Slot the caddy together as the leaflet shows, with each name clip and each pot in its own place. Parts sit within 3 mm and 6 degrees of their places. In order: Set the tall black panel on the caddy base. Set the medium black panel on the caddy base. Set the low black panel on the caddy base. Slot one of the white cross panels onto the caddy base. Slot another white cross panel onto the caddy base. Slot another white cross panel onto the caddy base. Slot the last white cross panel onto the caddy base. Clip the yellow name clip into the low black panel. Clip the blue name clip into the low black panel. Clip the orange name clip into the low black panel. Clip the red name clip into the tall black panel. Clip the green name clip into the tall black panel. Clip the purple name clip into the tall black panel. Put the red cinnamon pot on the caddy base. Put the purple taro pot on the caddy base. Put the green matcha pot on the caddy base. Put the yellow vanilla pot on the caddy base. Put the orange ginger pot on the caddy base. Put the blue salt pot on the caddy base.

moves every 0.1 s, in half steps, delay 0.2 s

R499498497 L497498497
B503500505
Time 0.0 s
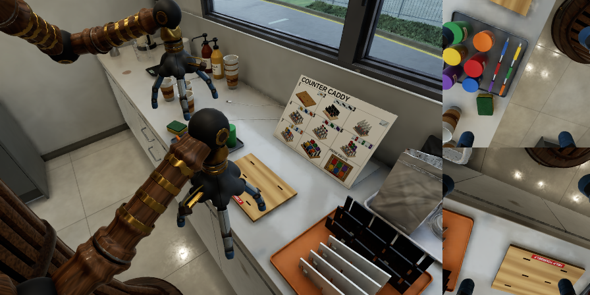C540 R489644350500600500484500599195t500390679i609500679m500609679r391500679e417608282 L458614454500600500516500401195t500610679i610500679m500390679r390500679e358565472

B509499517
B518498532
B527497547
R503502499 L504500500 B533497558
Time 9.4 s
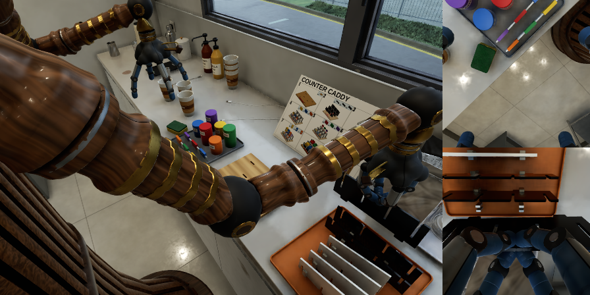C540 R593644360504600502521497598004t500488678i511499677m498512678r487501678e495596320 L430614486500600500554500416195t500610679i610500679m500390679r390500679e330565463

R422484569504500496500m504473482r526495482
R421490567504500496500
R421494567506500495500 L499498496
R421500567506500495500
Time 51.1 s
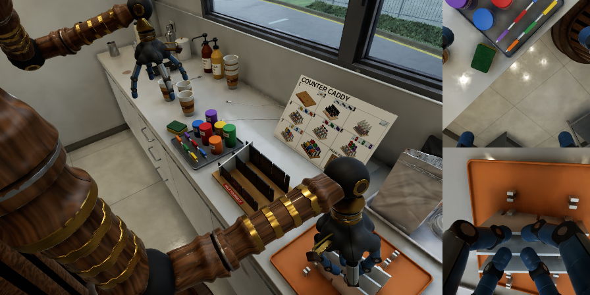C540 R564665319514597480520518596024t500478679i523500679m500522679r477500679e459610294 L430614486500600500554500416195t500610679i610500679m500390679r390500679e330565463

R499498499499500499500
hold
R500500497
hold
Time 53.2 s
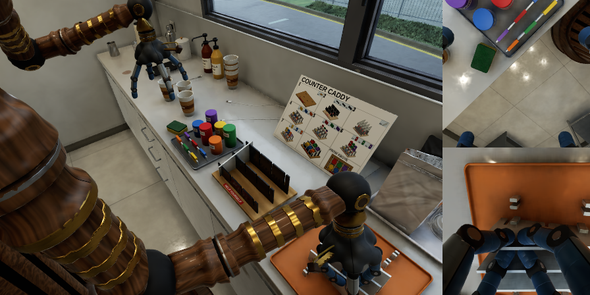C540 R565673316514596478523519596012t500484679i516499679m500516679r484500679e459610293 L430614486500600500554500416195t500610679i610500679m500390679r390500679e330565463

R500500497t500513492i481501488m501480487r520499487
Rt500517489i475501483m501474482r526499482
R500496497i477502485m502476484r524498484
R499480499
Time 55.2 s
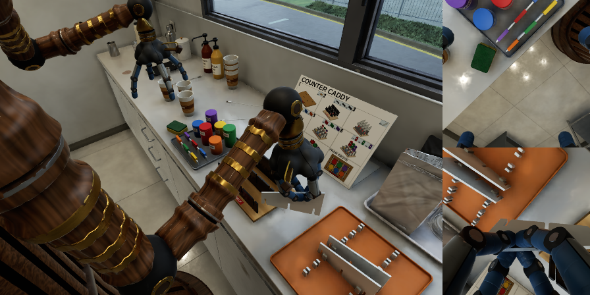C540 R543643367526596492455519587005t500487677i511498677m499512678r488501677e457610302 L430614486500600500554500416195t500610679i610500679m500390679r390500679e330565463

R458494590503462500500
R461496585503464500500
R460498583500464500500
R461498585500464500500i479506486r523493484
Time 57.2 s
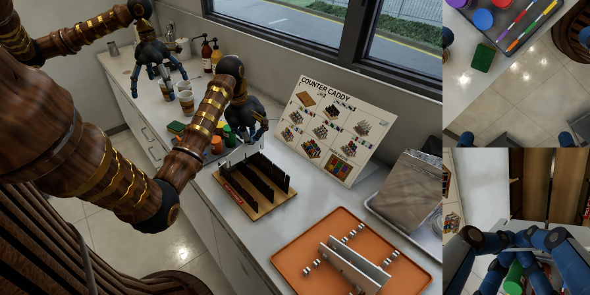C540 R516644429522597514404518523005t500487677i511498677m499512677r488501677e457603328 L430614486500600500554500416195t500610679i610500679m500390679r390500679e330565463

R497544497
R499548496
R499552496t499515491i480508487m505477485r523490484
R499554496
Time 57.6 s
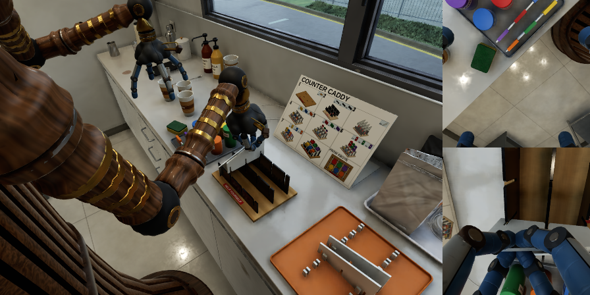C540 R517653429521597514404517524005t500487677i511498677m499512677r488501677e457604327 L430614486500600500554500416195t500610679i610500679m500390679r390500679e330565463

R499550496
R500544497
R499534496
R499524496t499516490
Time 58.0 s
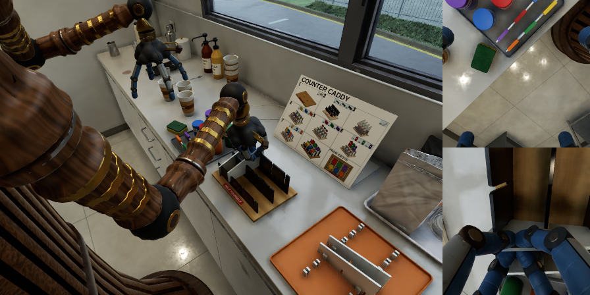C540 R517665429521597514404517524005t500487677i512498677m499512678r488501677e457604325 L430614486500600500554500416195t500610679i610500679m500390679r390500679e330565463

R499512496
hold
hold
hold
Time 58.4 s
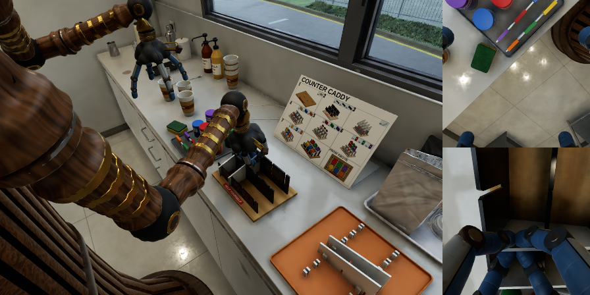C540 R517671429521597514404517524005t500487677i511498677m499512677r488501677e457604324 L430614486500600500554500416195t500610679i610500679m500390679r390500679e330565463

R499500499t499508496i490504494m503488493r512496493
Rt500499500i499500500m500499500r501500500
R499498496i501500500m500501500r499500500
R499498496t500499500i502500500m500501500r499500500
R500498497t500499499i502501499m501502499r499499499
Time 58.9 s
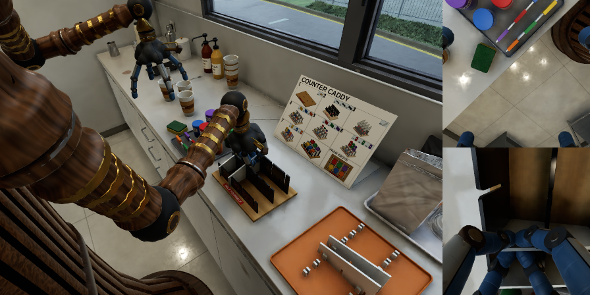C540 R517671429521597514404517524007t500486678i512498677m499513678r487501678e457604324 L430614486500600500554500416195t500610679i610500679m500390679r390500679e330565463

R500494497t500498499i503501499m501502499r498499499
R500480497t500493500i507502501m501507500r493499500
R502464493500502500500t500492501i507502502m502508501r492498501
R513454472500512500500t500495501m501506501
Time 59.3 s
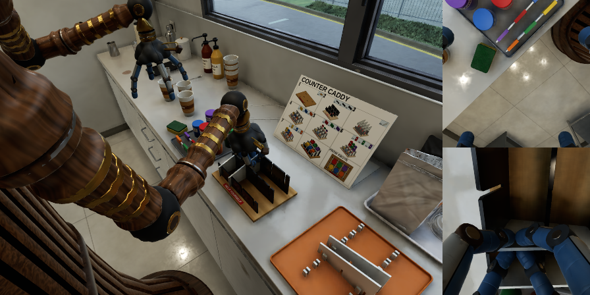C540 R517670429521597514404517524012t500484677i515498677m499515678r485501678e457605324 L430614486500600500554500416195t500610679i610500679m500390679r390500679e330565463

R526454446500522500500t500499501r498500501
R537464425500530500500
R543478414500534500500i501500500
R546490409499536501500
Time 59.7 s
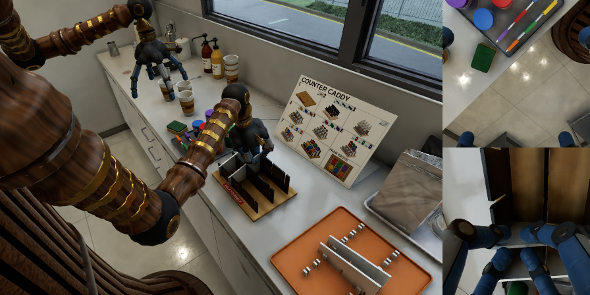C540 R520661423522597513407517532025t500477678i521500678m500522679r477500679e457605321 L430614486500600500554500416195t500610679i610500679m500390679r390500679e330565463

R546496409497538500500
R546498411499538499500
R545500410499536499500
R545502410499536501500
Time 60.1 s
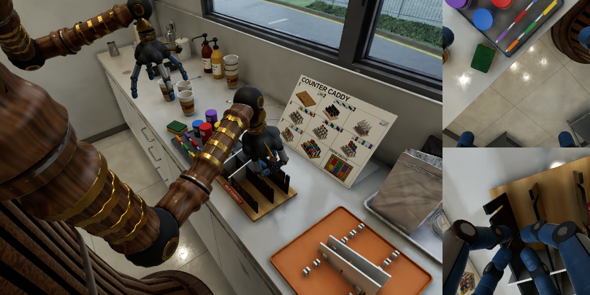C540 R530658404524597506419517556025t500478679i522500678m500522679r478500679e457608313 L430614486500600500554500416195t500610679i610500679m500390679r390500679e330565463

R546502411499538501500
R546504409499538499500
R546506409499536499500
R546506411500536500500
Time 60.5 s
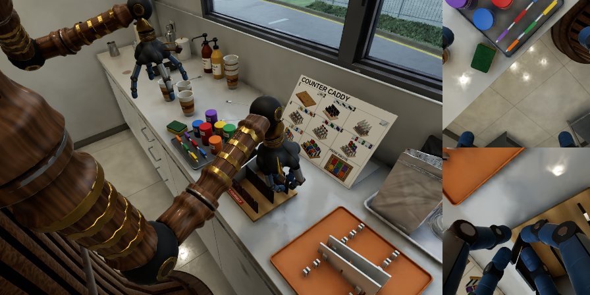C540 R540659385525597499438517577025t500478679i522500678m500522679r478500679e458609306 L430614486500600500554500416195t500610679i610500679m500390679r390500679e330565463

R546506411500536500500
R545506410499538499500
R545508410499538499500
R546510411499536499500
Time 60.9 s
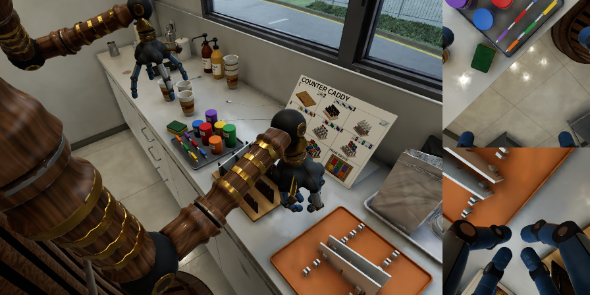C540 R552660362523597491465517592025t500478679i522500678m500522679r478500679e459610300 L430614486500600500554500416195t500610679i610500679m500390679r390500679e330565463

R546510411500536500500
R545508410500536500500e512498516
R545510410497536500500e515496519
R543510414497536500500e520496519
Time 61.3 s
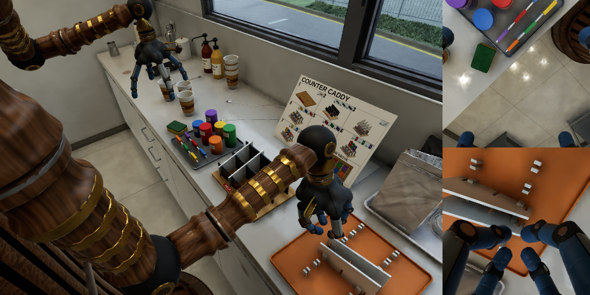C540 R563663343520597485493517598025t500478679i522500678m500522679r478500679e461609301 L430614486500600500554500416195t500610679i610500679m500390679r390500679e330565463

R542510421499532499500e522496518
R529508440499524499500e516496515
R519504461499516499500e511496512
R509500481
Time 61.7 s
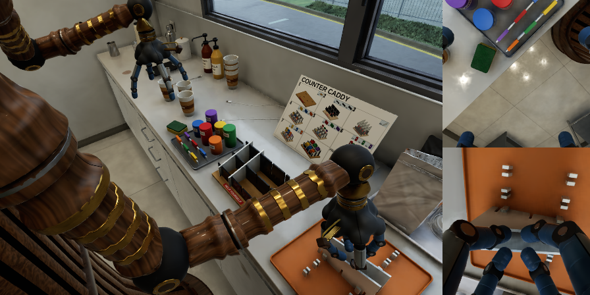C540 R571665327515597480515518597025t500478679i522500678m500523679r478500679e464609303 L430614486500600500554500416195t500610679i610500679m500390679r390500679e330565463

hold
hold
hold
hold
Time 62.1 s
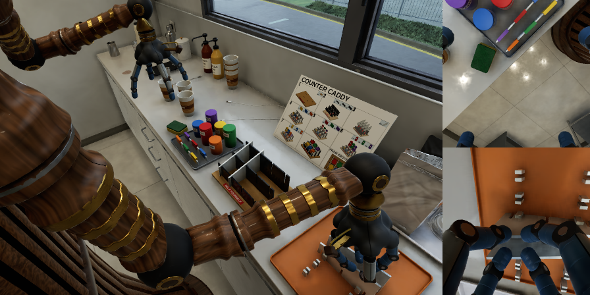C540 R574665322514597478522518596025t500478679i522500678m500523679r478500679e465608305 L430614486500600500554500416195t500610679i610500679m500390679r390500679e330565463

R499502496
R499504496
R500518497501502499500
R499532499
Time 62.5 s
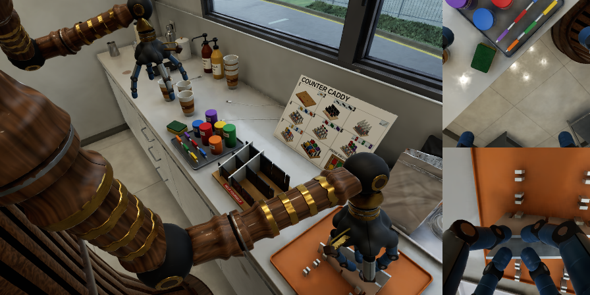C540 R574666322514597478522518596025t500478679i522500678m500523679r478500679e465608305 L430614486500600500554500416195t500610679i610500679m500390679r390500679e330565463

R497532497500500500500
R499522496
R500510497
hold
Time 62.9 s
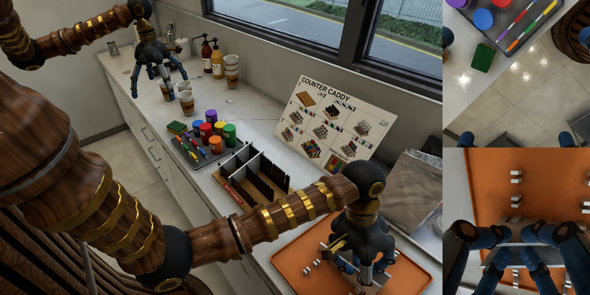C540 R574671322514597478523518596025t500478679i522500678m500523679r478500679e465609304 L430614486500600500554500416195t500610679i610500679m500390679r390500679e330565463

R499500499
hold
Rt500503500i498500500m500498500r503500500
Rt500505500i496500500m500496500r505500500
Rt500505500m500496500
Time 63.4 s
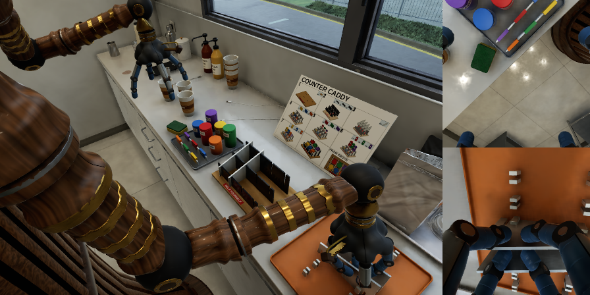C540 R574673322514597478523518596025t500478679i522500678m500522679r478500679e465609304 L430614486500600500554500416195t500610679i610500679m500390679r390500679e330565463

Rt500505500i495500500m500495500r505500500
Rt500505500i495500500m500495500r505500500
Rt500505500i495500500m500495500r505500500
Rt500500499i495500500m500495500r501500500
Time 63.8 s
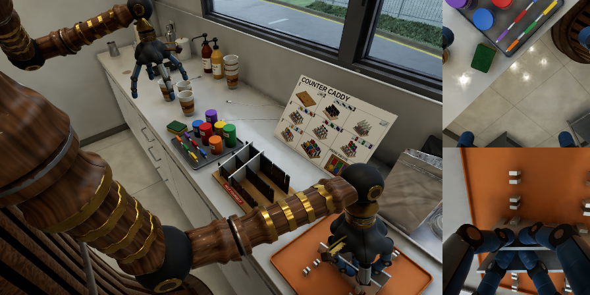C540 R574673322514597478523518596014t500484679i517500679m500518679r483500679e465609304 L430614486500600500554500416195t500610679i610500679m500390679r390500679e330565463

Rt500501499i499500499m500499499r503499498
Rt500508496i490500494m501490494r512499493
Rt500515492i482501488m501481488r521499487
R500496497t500519488i475501483m501475483r527499482
R500482497t500517489i477501485r526497483
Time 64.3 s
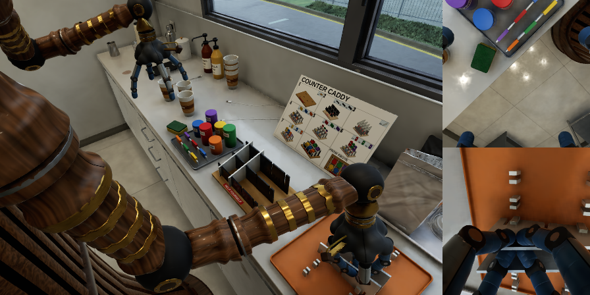C540 R574673322514597478523518596008t500487679i513499678m499514678r486501679e465609304 L430614486500600500554500416195t500610679i610500679m500390679r390500679e330565463

R499464499i479502486r525497484
R494442505500496500500t500516490
R488428516500490500500m502477485r525496484
R477434540500480500500
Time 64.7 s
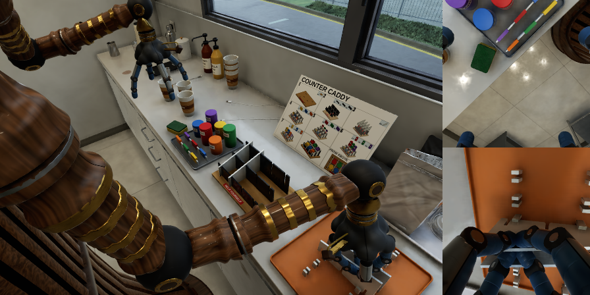C540 R574669322515597478523518596005t500488678i511499677m499513677r488502678e465609304 L430614486500600500554500416195t500610679i610500679m500390679r390500679e330565463

R468448559501470501500
R462460568500464503500
R460468569499464501500
R463474569500466500500
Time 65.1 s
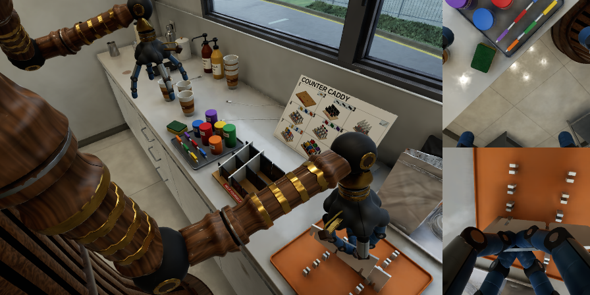C540 R569655331518597481508518598005t500488678i511499677m499513677r488502678e463609303 L430614486500600500554500416195t500610679i610500679m500390679r390500679e330565463

R463478569501466501500i479503486m503477485r525495484
R462480568501464501500
R462482568501464501500
R462482568501466501500
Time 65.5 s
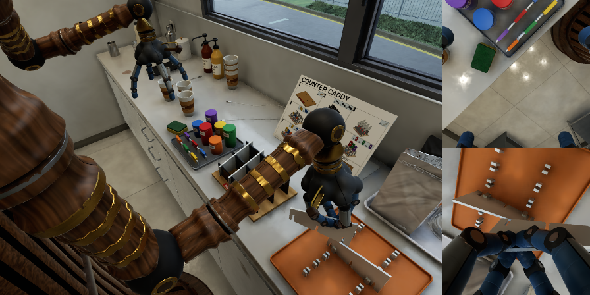C540 R560648349523596487478518596005t500488678i511499677m499513677r488502678e460609302 L430614486500600500554500416195t500610679i610500679m500390679r390500679e330565463

R463484569500466500500r525494483
R465484568500466500500
R465486568501464501500
R462486568501464501500
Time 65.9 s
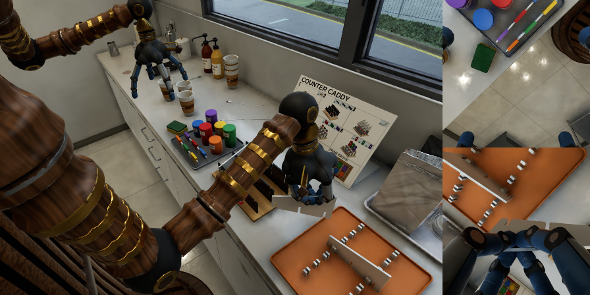C540 R553645363525596492456519588005t500488678i511499677m499513677r488502678e459609303 L430614486500600500554500416195t500610679i610500679m500390679r390500679e330565463

R462488568501466501500t499516490i479504486r525493483
R462490568501466501500
R462490568501464499500e495496527
R465490568501464499500
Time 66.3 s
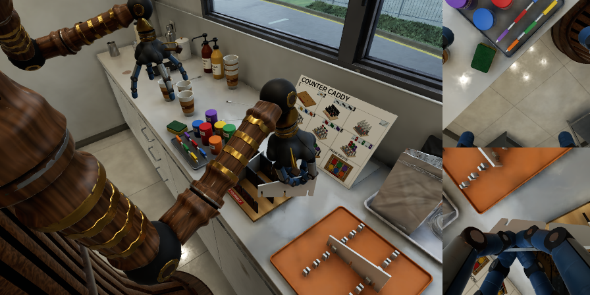C540 R544643379526597499434518573005t500488678i511499677m499513677r488502678e459609307 L430614486500600500554500416195t500610679i610500679m500390679r390500679e330565463

R462492568501466501500
R463496566501466501500
R465496568500466500500t499516490i480505487m504477485r525492483
R465500565500466500500
